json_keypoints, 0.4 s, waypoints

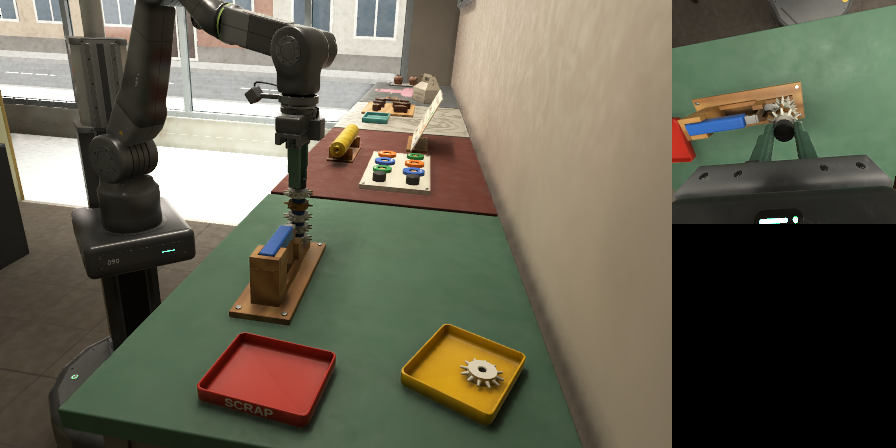R 554 221 1010, 0 0 -100, -69 73 0, 28. Base. Camera 1307 -181 1277, -77 50 -38, 53 85 4
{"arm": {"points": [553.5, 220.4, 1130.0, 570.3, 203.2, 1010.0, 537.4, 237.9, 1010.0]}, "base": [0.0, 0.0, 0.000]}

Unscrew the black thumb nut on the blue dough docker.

{"arm": {"points": [553.4, 221.0, 1130.1, 570.9, 211.5, 1010.1, 536.2, 230.8, 1010.1]}}
